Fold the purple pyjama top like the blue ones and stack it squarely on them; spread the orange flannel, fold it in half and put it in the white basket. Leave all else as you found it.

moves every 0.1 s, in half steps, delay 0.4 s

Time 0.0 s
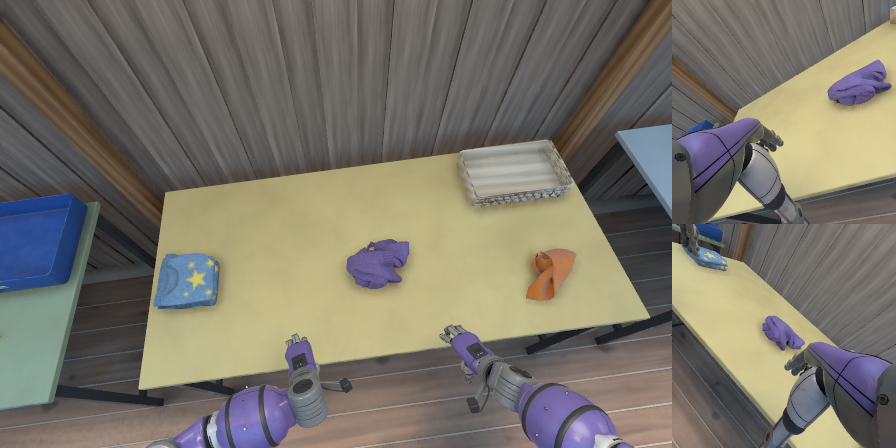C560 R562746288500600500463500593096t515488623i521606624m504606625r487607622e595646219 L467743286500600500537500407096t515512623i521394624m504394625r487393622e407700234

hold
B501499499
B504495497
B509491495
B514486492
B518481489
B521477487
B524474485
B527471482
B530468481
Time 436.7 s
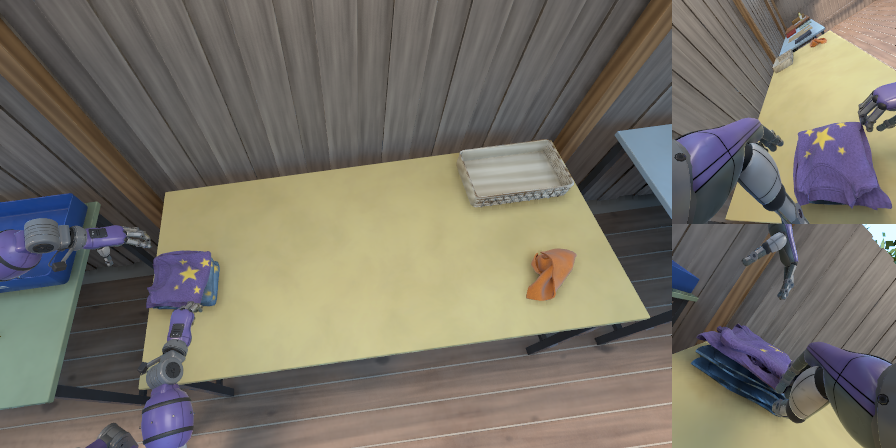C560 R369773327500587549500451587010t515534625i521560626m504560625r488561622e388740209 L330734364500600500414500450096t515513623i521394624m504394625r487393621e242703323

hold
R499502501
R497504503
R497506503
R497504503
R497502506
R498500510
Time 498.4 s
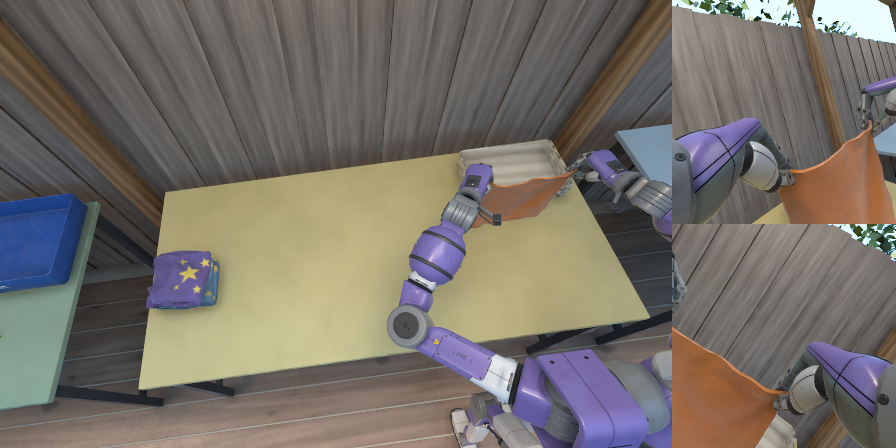C560 R656710406484587547478450584000t515539625i521554627m502550625r488547622e731710330 L595710400551576540483554418000t516461625i521450626m504447626r488453621e530709299

hold
hold
hold
hold
hold
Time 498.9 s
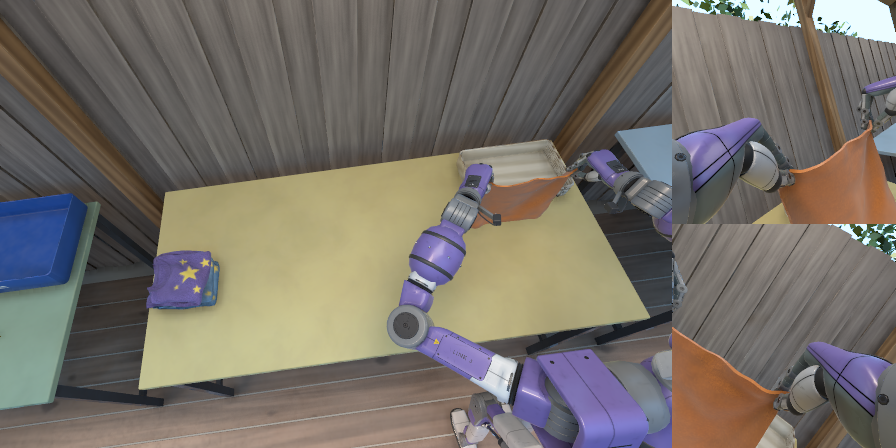C560 R656710406484587547478450584000t515539625i521554627m502549625r488547622e731710330 L595710400551576540483554418000t516461625i521450626m504447626r488453621e530709299

hold
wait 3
R502516493501502499500 L499514493499500501500
R503530486 L499528487499500504500
R503534483503502497500 L500534483499500504500
R506534483 L499536482497502503500
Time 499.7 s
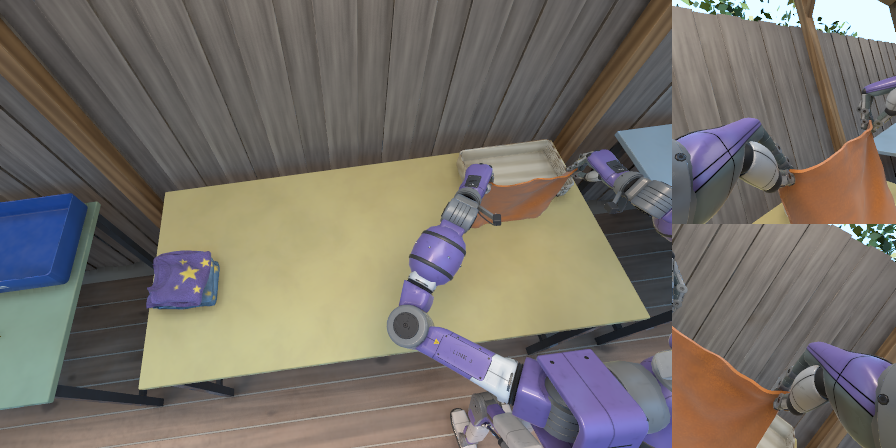C560 R656710406484587547478450584000t515539625i521554627m502549625r488547622e731710330 L595710400551576540483554418000t516461625i521450626m504447626r488453621e530709299

R506534483503502497500 L497536483496502504500e490500484
R505536482 L499534482497500506500
R503536475499500499500e514510483 L502532473500500506500
R505536465e519506479 L505538465497502506500
R506536461499498499500 L506538461497502506500
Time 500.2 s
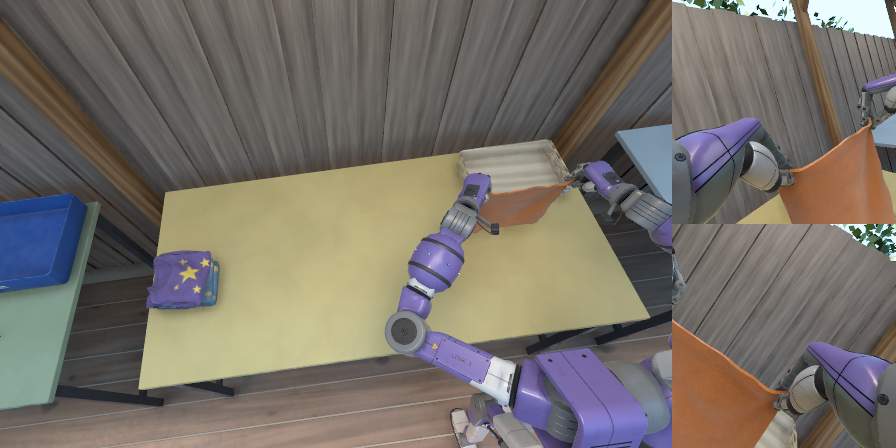C560 R657718402486586549479449583000t515539625i521554627m502549625r488547622e733713328 L595718396549578538481553417000t516461625i521450626m504447626r488453621e529711296

R506538461496498499500 L506538461498502507500
R505538462496498499500 L506536461498502507500
R504538460496498499500 L505536459498502507500
R504538460 L505536459499502504500
R505538459497498500500 L505538462499502504500
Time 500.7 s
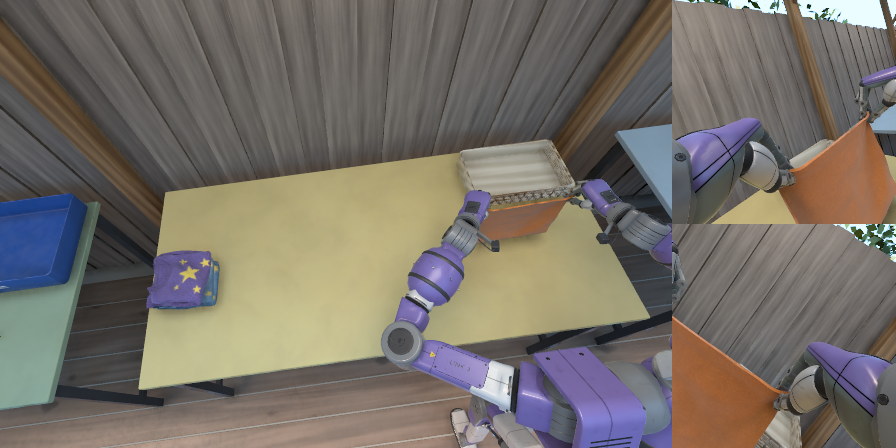C560 R658728394487586549478449583000t515539625i521554627m502549625r488547622e737717322 L595728387545581537477550417000t516461625i521450626m504447626r488453621e526712289

R505538459497498500500 L505538462498502507500
R505536462496498499500 L506536461498502507500
R505538462496498499500 L506538461498502507500
R506540463 L505538462498502507500
R504540463497496500500 L504538463498502507500
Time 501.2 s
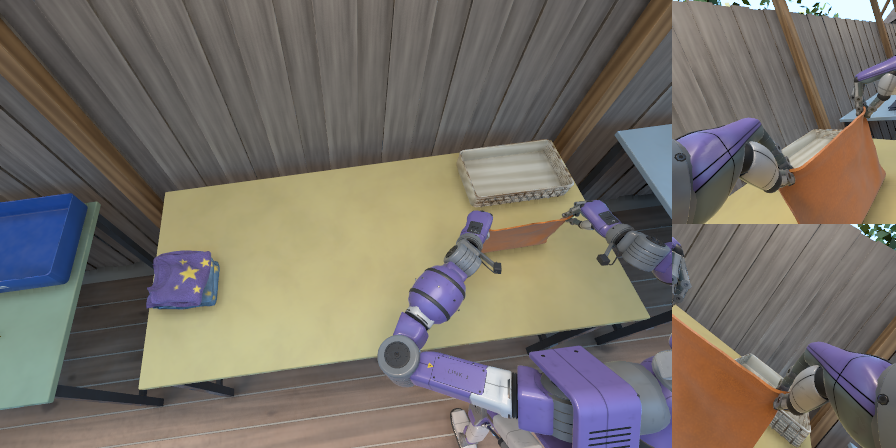C560 R659738383487588546476452584000t515539625i521554627m502549625r488547622e742721315 L597738376541584535473548417000t516461625i521450626m504447626r488453621e524714282

R504538463496496499500e515502480 L505538465500502506500
R504538463e515502480 L506538463500502506500
R505538465499498499500 L505538462498502507500
R505536465497496500500 L505538465498502507500
R505540465496496499500 L505540465498502507500
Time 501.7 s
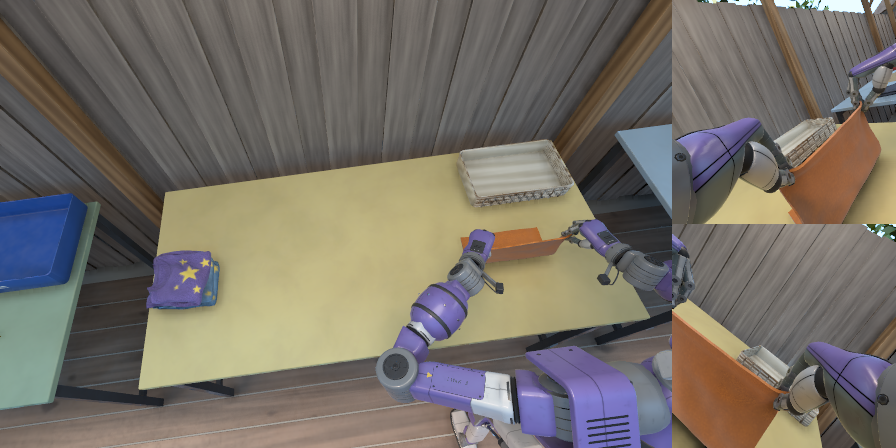C560 R660749373486589543474455585000t515539625i521554627m502549625r488547622e745724308 L598748366536587534469546417000t516460625i521450626m504447626r488453621e522716275

R505538465 L506538463498502507500
R504538463497498500500 L505538462498502507500
R503534466496496499500 L505534468499502504500
R503532472 L503532472499502504500
R503530475497498500500 L503530475500502506500
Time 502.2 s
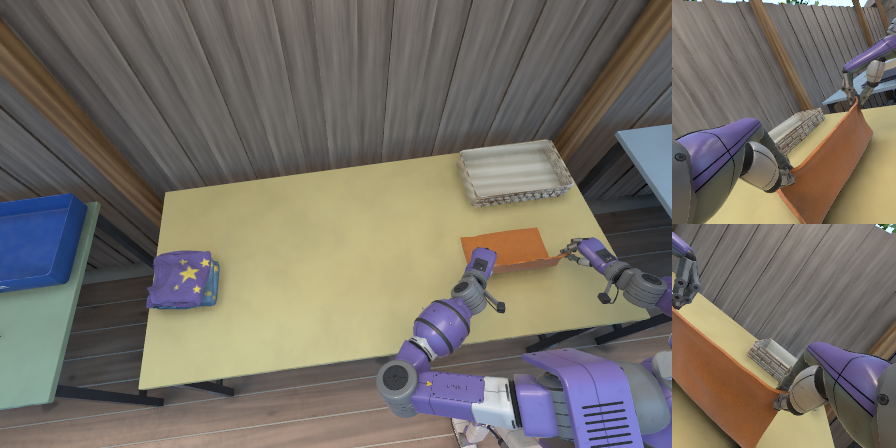C560 R661759363486590541471457585000t515539625i521554627m502549624r488547622e748725302 L599759356531589533465543417000t516460625i521450626m504447626r488453621e522719268

R503530475497498500500 L503528475500504506500
R503528475497496497500 L505528473499504504500
R503528475 L502528473497502506500
R505530473497498500500 L503528475498502507500
R505528473497498500500 L505528473500502506500
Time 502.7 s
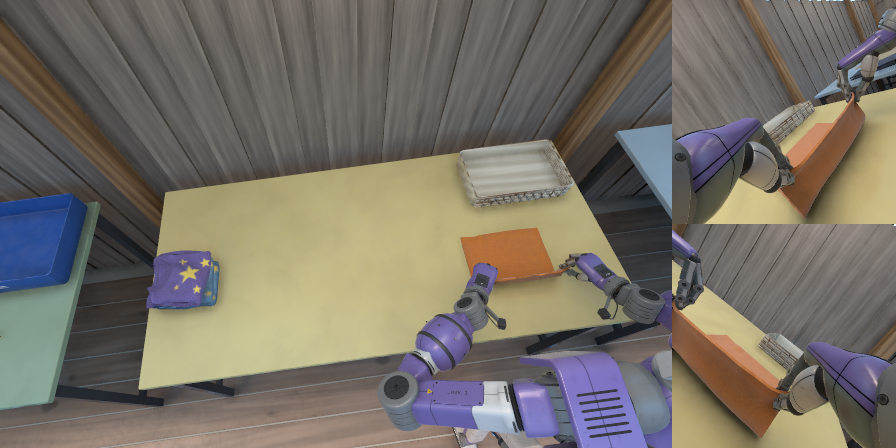C560 R662768355485591538469459586000t515539625i521554627m502549624r488547622e750727296 L600768348527591532461541418000t516460625i521450626m504447626r488453621e523722262

R505530473496496499500e504498490 L505530473499504504500e502504487
R503528475e503500494 L503528475499504504500e502502490
R502524479499498499500 L502524479500502506500e502504490
R502518482496496499500 L503518480500502506500
R502516484 L503516483499504504500
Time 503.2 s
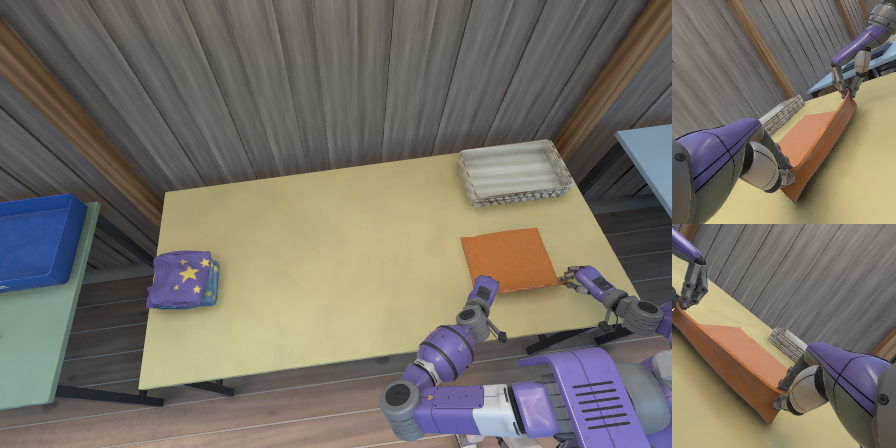C560 R663775347485592536466461586000t515539625i521554627m502549624r488547622e751728291 L601776341524592531457538418000t516460625i521450626m504447626r488453621e524724258

R502518484496498499500 L502516484499504504500
R502518484497496497500 L502518484500502506500
R502514484499496499500 L502516484500502506500
R502508490 L502508490499502504500
hold
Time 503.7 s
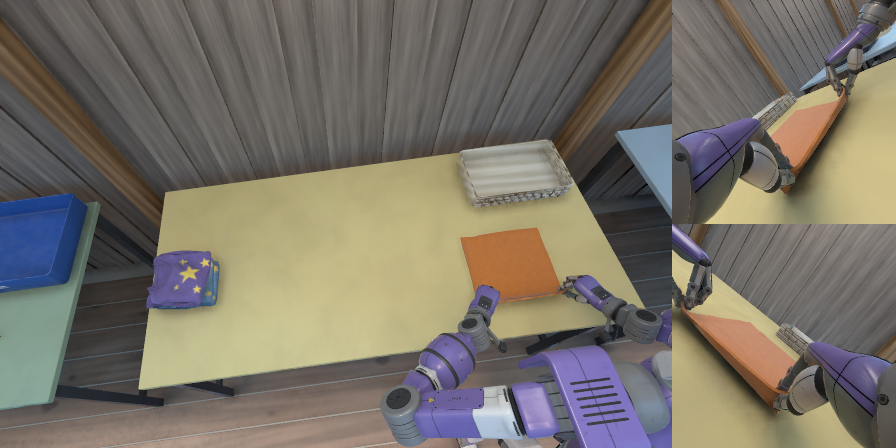C560 R664781342486593533463464586000t515539625i521554627m502549624r488547622e752728289 L601781335521593530453536419000t516460625i521449626m504447626r488453621e524725255

hold
hold
R501500501496496499500t503533484i498479491m503495497r500503500 L500500500499500501500t503470485i498518492m501508495r500497501
R501500501493494496500t501512494i499498499m502507500r499511501 L500500500494502503500t500490495i500501498m500495498r499488502
R501498501493492496500t500486499i500517500m500523502r499529502 L500500500493502504500t499516500i500482501m500486499r499478501
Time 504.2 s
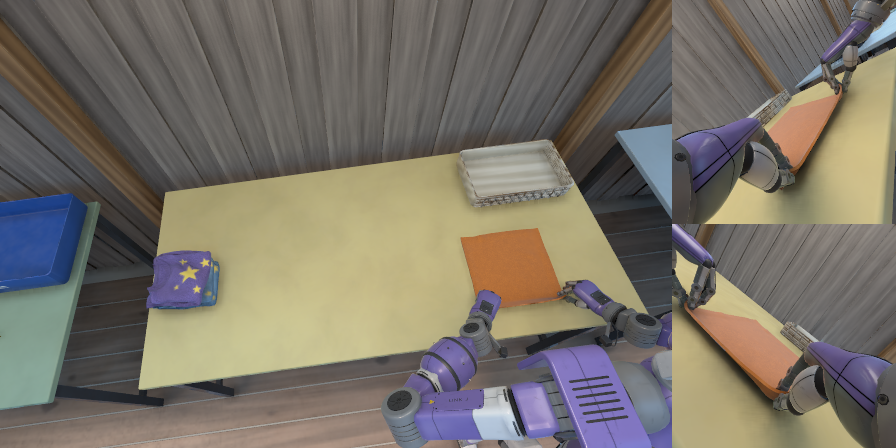C560 R664784339486594531461465585000t515539625i521554627m502549624r488547622e753728288 L602784333518594529451534420000t516460625i521449626m504447626r488453621e525725254

R501498501493492496500t499476499i500522499m500526501r499531501 L500498500493502504500t498525500i500474499m500481500r499476500
R501498499493492496500t499471500i500522499m500523500r501521499 L499498499493500504500t499528500i499474498m501483500r501484499
R500498500493492496500t499484500i500513498m501511499r501507498 L500498500493500504500t499515500i499486499m500487500r501490499
R500498500493492496500t500495500i500504499 L500500500493502504500t500504500i499496500r501493499
R500498500493492496500t500501500 L500498500494502506500m500497500r500495500
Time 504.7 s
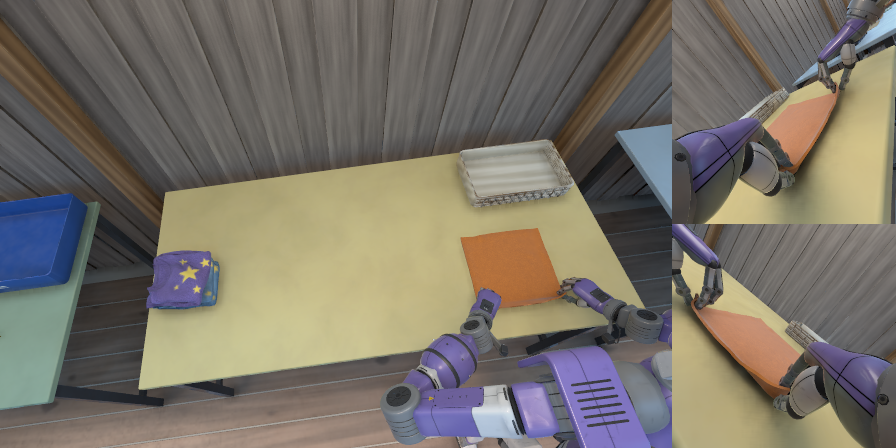C560 R664784339487596526456470585010t516537624i521561627m503562626r486565624e753726290 L602784332516595525449530419010t516464624i521441626m504438625r487438623e524725256

R500498500493492496500m500499500 L499498499494502506500
R500498500493492496500 L500498500493502504500
R500500500493492496500 L500498500493500504500
R500500500493492496500 L500500500493500504500
R501498501493492496500 L500500500493502504500
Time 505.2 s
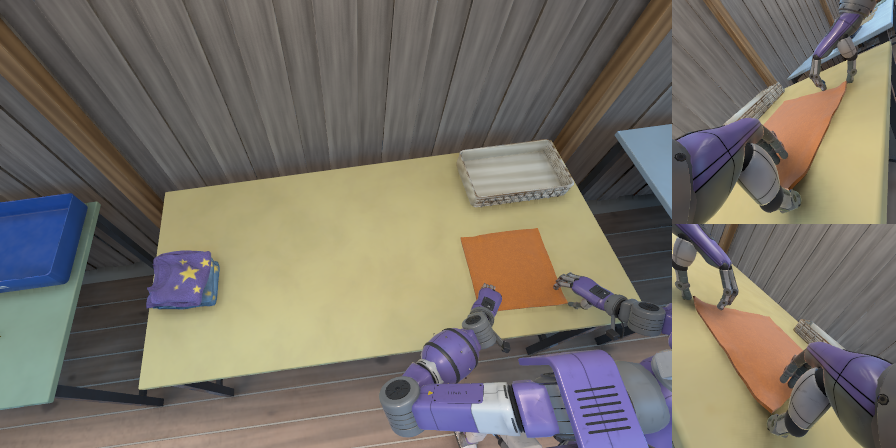C560 R664783339489598519449478583048t515515624i521578625m504578625r487578622e754723292 L601784332512597519447523418048t515485625i521422625m504422625r488422622e524724259

R500498500493492496500 L500498500493502504500
R500498500493492496500 L500498500493500504500
R500498500494492497500 L500498500493500504500
R503500500496494499500
hold
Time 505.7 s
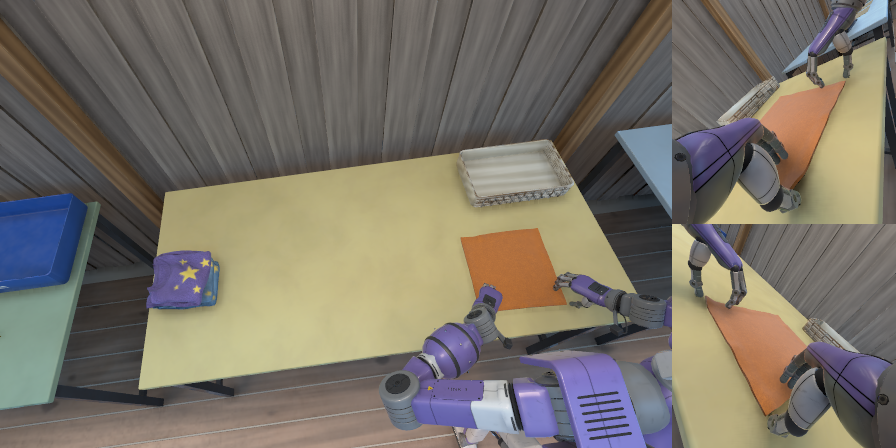C560 R665783339492599512442485580047t515516624i521578625m504578625r487578622e754721295 L601784332508599513445515418048t515485625i521422625m504422625r487422622e524723263

R500500500
hold
hold
hold
hold
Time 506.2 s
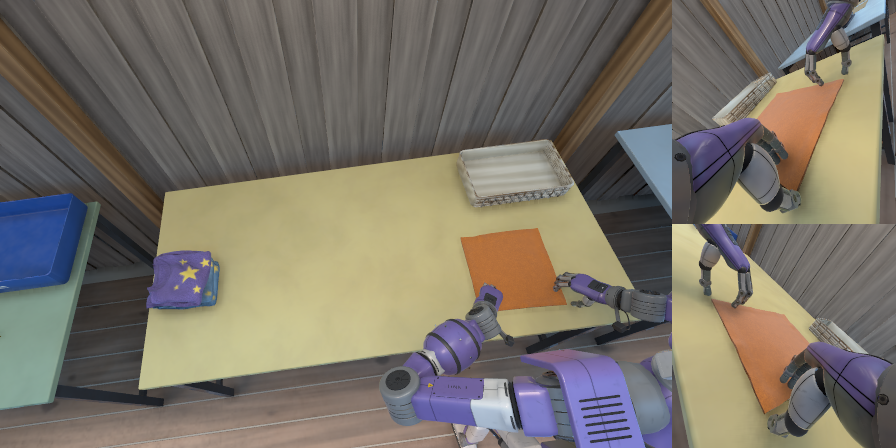C560 R665783338493599508438489578047t515516624i521578625m504578625r487578622e754719297 L601783332506599509445511417048t515484625i521422625m504422625r487422622e524723265

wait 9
R499502496499496499500t500502500r500498500 L500502500500504500500t500497500i500501500r500502500
R497502491499490499500t501507500i500496500m500498500 L499502499499506501500t500492499i500504500m500501500
R496502490499488499500t500502500i500499500m500499500 L497502497499506501500t500498500i500501500m500500501
R499502490499488499500t500507499i500496500m500497500 L499502496499506501500t500494499i500504500m500502500
R497502491500488500500t500498500i501500500m500499500 L499502496499506501500t500503500i501500500
R496504490500488500500t500498500 L499502496499506501500t500502500
R497506494i500501500 L499504499i500499500
R500506497 L500506500
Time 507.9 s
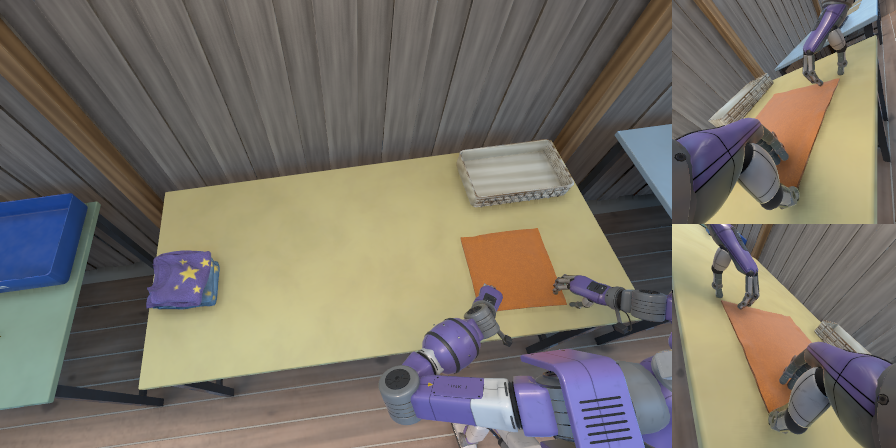C560 R664783337494600507433491574041t515520624i521576625m504576625r487576622e755719297 L601784331505600508442510419042t515480624i521424625m504422625r487423622e524722265

R499506499 L500508500
R500506500 L499508499
hold
R500502500
hold
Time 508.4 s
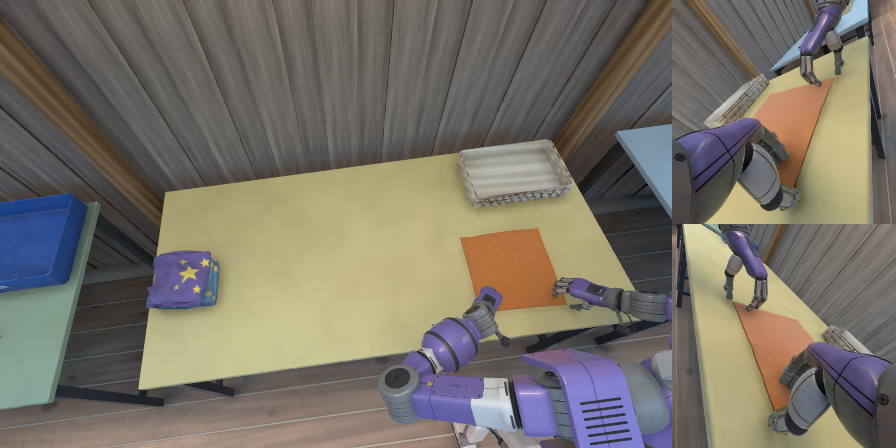C560 R664785335494600506428491569042t515518624i521575625m504575625r487576622e755718297 L600785330505600507439509421042t515481624i521425625m504424625r487424622e523722266

Lt500501500
Rt500502500i500498500m500498500r500497500 Lt500498500i500503500m500502500r500503500
R500500500499498499500t500504500i500496500m500495500r500495500 Lt500496500i500505500m500505500r500505500
Ri500496500r500495500 L501502501i500505500r500505500
R500502500t500504500i500496500m500495500r500495500 Lt500496500i500505500m500504500r500505500
Rt500503500i500496500m500495500r500495500 Lt500496500i500505500m500504500r500505500
R500502500t500503500i500496500m500495500r500494500 L500504500499500501500t500496500i500505500m500504500r500505500
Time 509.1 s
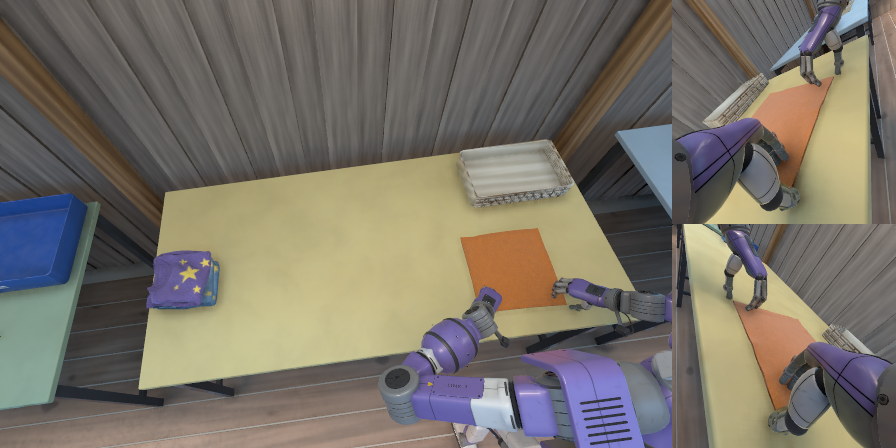C560 R664785335494600506428491569041t515519624i521574625m504574625r487575622e755718297 L600785330505600507439508421041t515481624i521426625m504425625r487425622e523722265

R500502500499500499500t500504500i500496500m500495500r500494500 Lt500496500i500505500m500504500r500506500
Ri500496500m500495500r500494500 Lt500495500i500506500m500505500r500506500
R499502501t500504500i500496500m500495500r500494500 Li500506500r500506500
Rt500504500i500495500m500495500r500494500 Lt500494500i500506500m500505500r500506500
R501502501t500504500i500495500m500494500r500494500 Lt500494500i500507499m500505500r500506500
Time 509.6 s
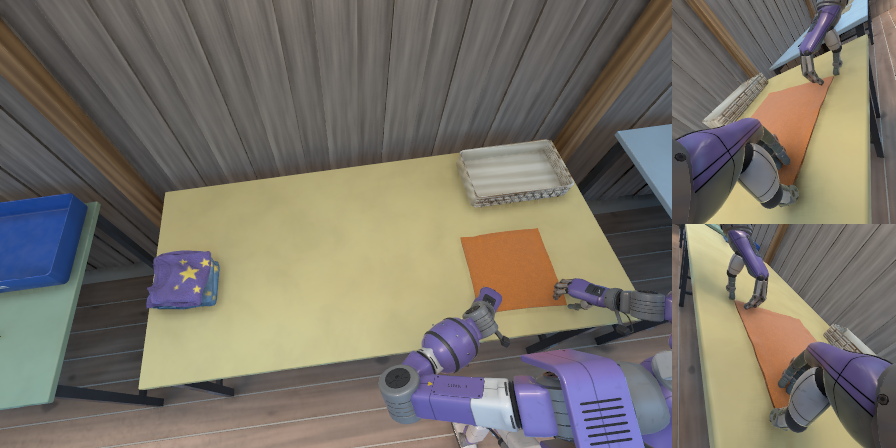C560 R664786335494600506428492568029t515523624i521568625m504567625r487566622e754718298 L600785330504600506439507421030t515477624i521433626m504432625r487433622e524722266

Rt500504500i500495500m500494500r500494500 Lt500494500i500508499m500505500r500506500
Rt500504500i500495500m500494499r500494500 Lt500494500i500508499m500505500r500506500
Rt500504500i500494500m500493499r500494500 Lt500494500m500505500r500506500
R503504500499502499500t500505500i500494500m500498499r500494500 Lt500494500i500508499m500506500r500506500
Rt500505500i500493499r500494499 Lt500494500i500505499m500506499r500506500
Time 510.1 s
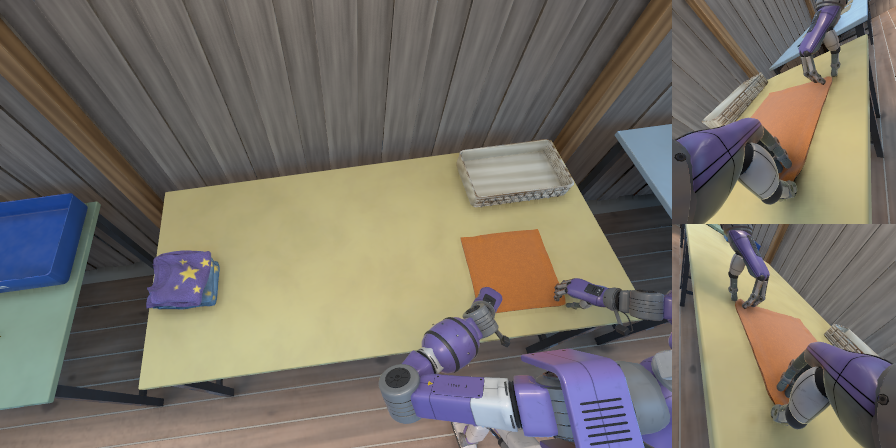C560 R663786335495600505427492568018t515529624i521562626m504561626r487557622e754719298 L600786330504600506439508421018t515471625i521439626m504438625r487442622e524723266

Rt500505500i500492499 Lt500494500i500503499m500507499
Rt500505500i500492499 Lt500493500m500507499
Rt500505500i500495499 Lt500492500m500506500
Rt500505500i499498499 Lt500491499i499503499m500502499
Rt500505500 L497506500t501493498i499505498m500504498
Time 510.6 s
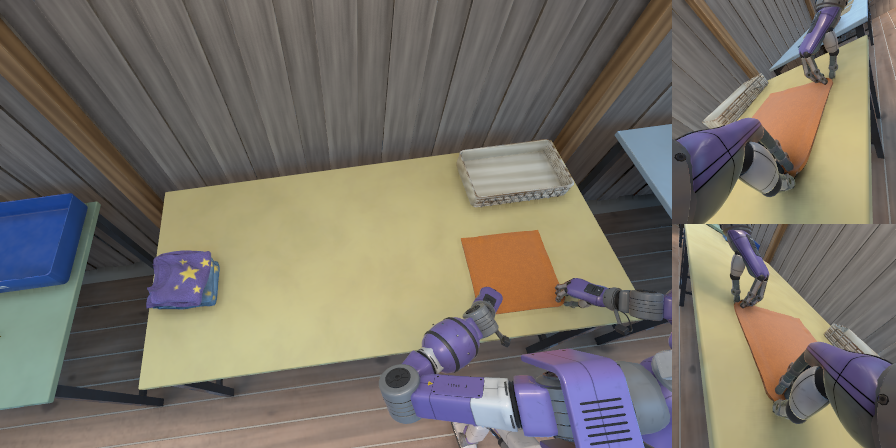C560 R663786335495600505428493569008t515535624i521557626m504559626r487548622e754719298 L601785331505600507439508421005t515464625i522444627m504444626r487451622e524723266

Rt500506500 Lt502479493i498515496m500510496
Rt500506500 Lt504467486i498522492m501514494
Lt505460481i498526489m501516493
Rt501509496i500491497m500496499r500502500
Rt502523490i499482494m500490497r500500501 Li498525488
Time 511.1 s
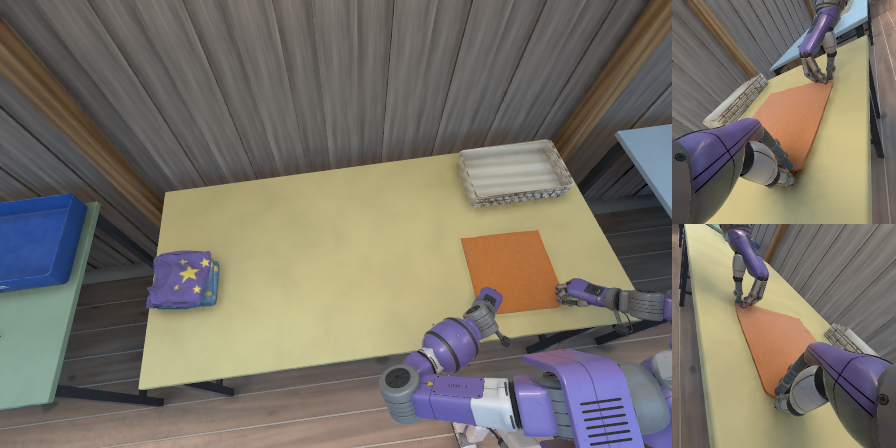C560 R663786335495600505428493569001t515541625i521556627m504559626r487547621e754719298 L601785330505600507439508421002t514460626i521442626m504445627r487453622e524723266

Rt504534483i498475490m500487495 Lt505460481i498526489m504515493
Rt503532483i497477490r500499500 Lt505460480
Li497526488
R503502503t505531483 L497506500t505459480i497526488
R503498503 L497502500497498500500
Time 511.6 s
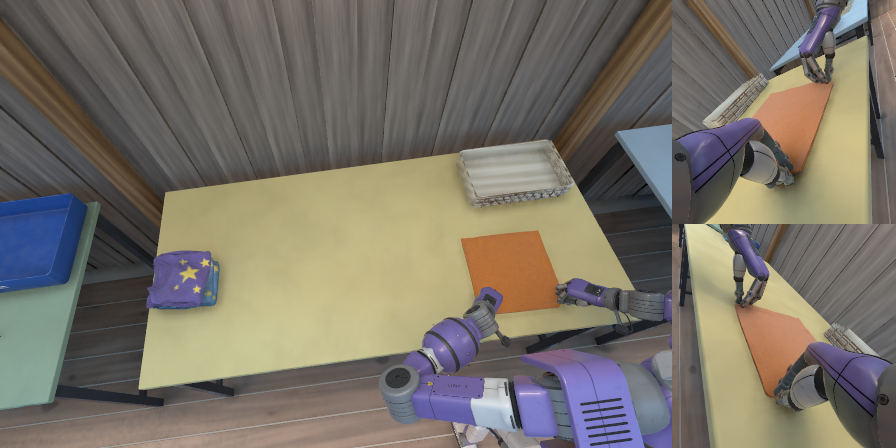C560 R663785335495600505428493569000t516547624i522552626m504558626r487548622e754719298 L601785330505600507439508421000t514459626i521444627m501448627r487453622e524723266

R503494503500502500500 L497496500
R503492503500504500500 L497494503499496501500
R501490504500504500500 L499490504
R500488503500504500500 L500488503500496500500
R500486503500504500500 L500486503500496500500
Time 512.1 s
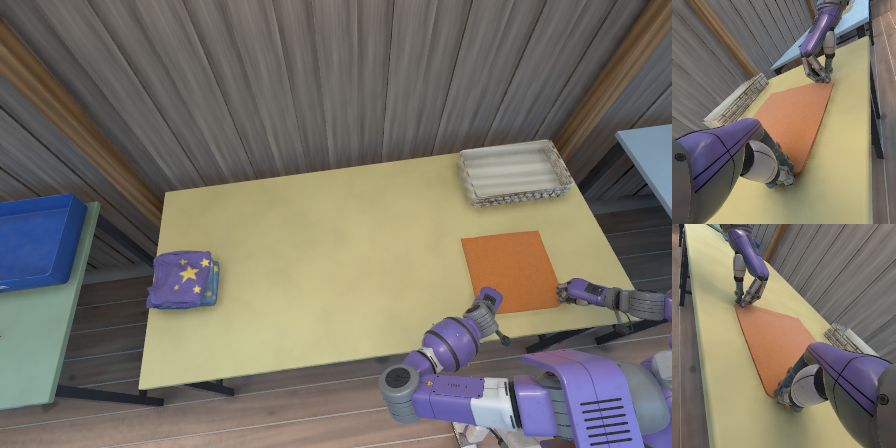C560 R664785335495600505428493569000t514549624i522552626m503558626r487547621e754718298 L601785330505600506440507421000t515459626i522445627m501449627r487453622e524722266

R500484506500506500500 L501484504500494500500
R500480508499506499500 L500480508499490501500
R500478508499506499500 L501478510499488501500
R501478510499508499500 L501478510499490501500
R500478511499508499500 L500478508499490501500
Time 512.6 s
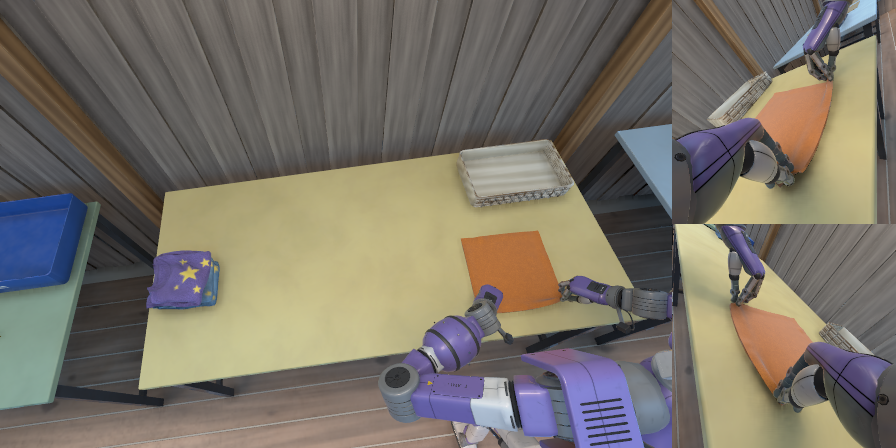C560 R664781336495600505431493572000t513549623i522551626m503558626r487547621e755718298 L600781331504600506443507418000t515460626i522445627m501449627r487453622e524722266

R498480507499506499500e497492511 L500480508499490501500
R500488503e500492508
R501496501500502500500
hold
hold
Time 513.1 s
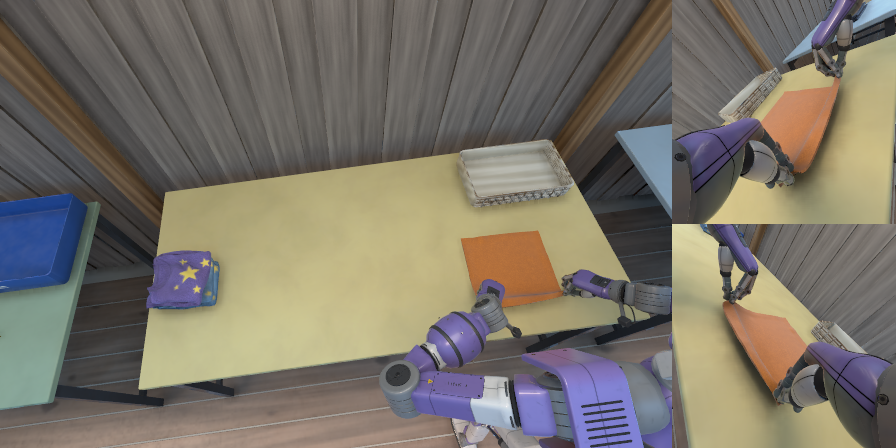C560 R664776339497600504436495576000t513549623i522551626m503558626r487547621e754717300 L600776334503600505451505413000t515460626i522445627m501449627r487453622e524723268

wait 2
R498492510499502499500 L500492508500496500500
R498484518499504499500 L500484517499494501500
R497480523499506499500 L498480521496494501500
R497482520499506499500 L498480521496494501500
R497480520499506499500 L498480521499494501500
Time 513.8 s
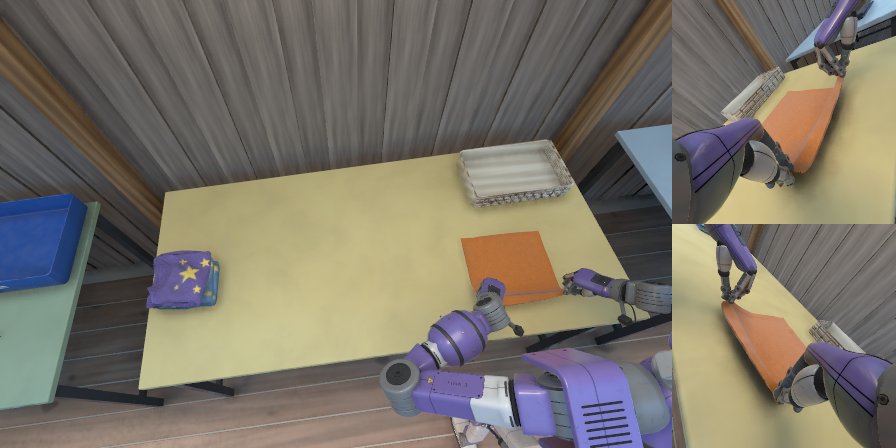C560 R664775339497600504437495577000t513549623i522551626m503558626r487547621e754716301 L601775334502600505452505412000t515460626i522445627m501449627r487453622e525723269

R497480520497506497500 L500480520499494501500
R497480520497506497500 L500480520499492501500
R497482520499504499500 L500480520499492501500
R497480520497504500500 L498480521499494501500e505496526
R498480521496506499500 L498480521496494501500e507496527
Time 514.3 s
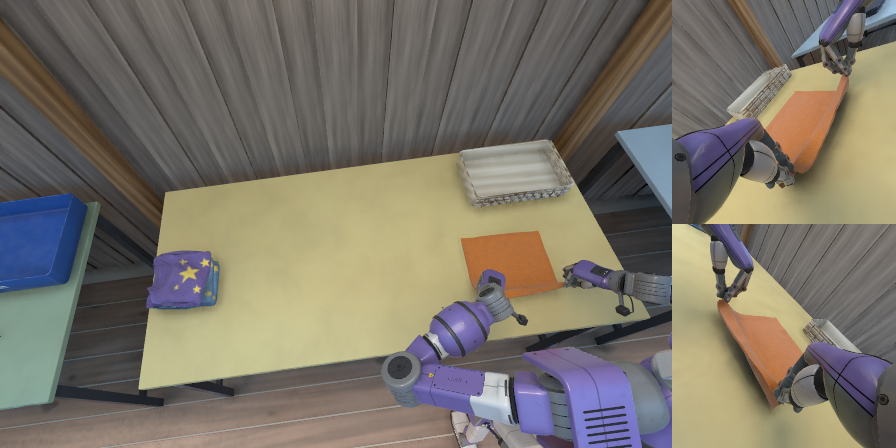C560 R663770344498600502440497580000t513549623i522551626m503558626r487547621e752716305 L600770339501600503457503410000t514459626i522445627m501449627r487453622e526725274

R497484528497508497500 L498484527496492501500e511502528
R496486537497508497500 L499486534496492501500
R498490538496508499500 L498490538496492501500
R498488538496508499500 L498488538496490501500
R496490537497508497500 L498488538496490501500
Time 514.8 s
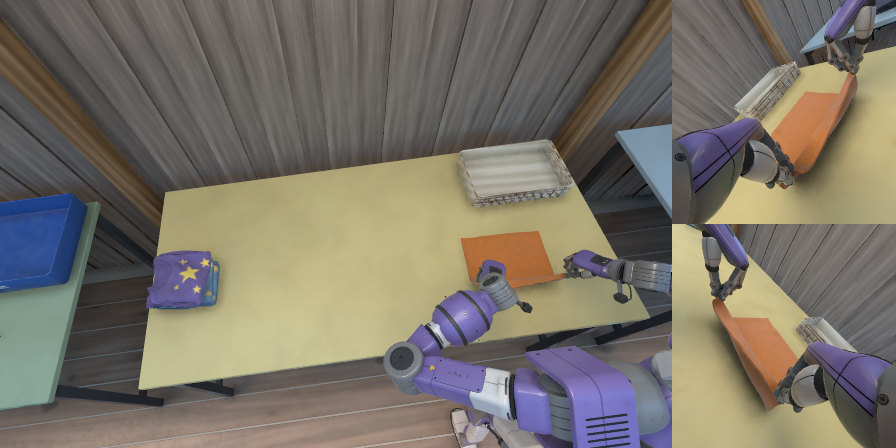C560 R663765349500600500445500583000t513549623i522551626m503558626r487547621e750715309 L600765345500600501463500407000t514459626i522445627m501449627r487453622e528725280

R498488538497508497500 L498488538496490501500
R498488538497508497500 L498490538497490503500
R498490538497508497500e481492524 L498490538497490503500
R496498537496508499500 L498498538496492501500
R498506535496508499500 L498506535494494500500
